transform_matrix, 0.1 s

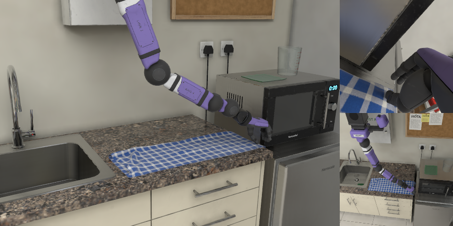R 558 -150 927, 29 -5 -95, 94 -17 30, 23, tips 15 29 122, 21 66 123, 4 66 123, -13 66 119, -27 68 108. Base. Camera -484 -1159 1451, 48 83 -28, 87 -50 1
matrix: 0.182 0.939 0.293 0.558 0.983 -0.174 -0.053 -0.150 0.001 0.298 -0.955 0.927; gripper: 0.023; thumb: 0.015 0.029 0.122; index: 0.021 0.066 0.123; middle: 0.004 0.066 0.123; ring: -0.013 0.066 0.119; little: -0.027 0.068 0.108
base: 0.000 0.000 0.000

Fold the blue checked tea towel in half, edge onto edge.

matrix: 0.182 0.967 0.176 0.558 0.983 -0.179 -0.034 -0.149 -0.001 0.179 -0.984 0.930; gripper: 0.027; thumb: 0.015 0.027 0.122; index: 0.021 0.068 0.123; middle: 0.004 0.068 0.123; ring: -0.013 0.068 0.119; little: -0.027 0.071 0.108
